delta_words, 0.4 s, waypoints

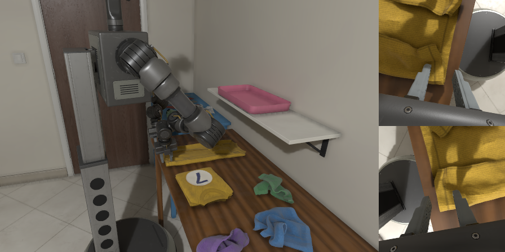R -115 660 1141, 1 95 31, 95 -11 29, 36. L -159 660 1281, 18 95 -25, -95 10 -29, 36. Base. Camera 699, 0 38 93, 100 -1 0

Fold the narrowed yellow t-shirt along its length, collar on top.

R right 5 down 21 away 9 ccw 1 L right 7 down 21 near 4 tipaway 0 B500500500
